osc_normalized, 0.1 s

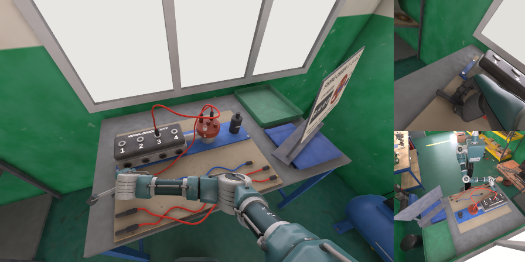R 399 302 29, -5 14 -99, 85 52 2, 13, tips 15 32 124, 23 60 126, 6 60 125, -10 41 58, -21 40 52. Base. Camera 132 -1 681, 67 0 -74, -1 -100 0

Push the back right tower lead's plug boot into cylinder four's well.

[-0.001, 0.000, 0.014, 0.000, 0.000, 0.000, 1.00, 0.000, 0.000, 0.000, 0.000, 0.000, 0.000, 0.000, 0.000, 0.000, -0.006, 0.004, -0.002, -0.002, 0.006, -0.004, 0.000, 0.000, 0.000]
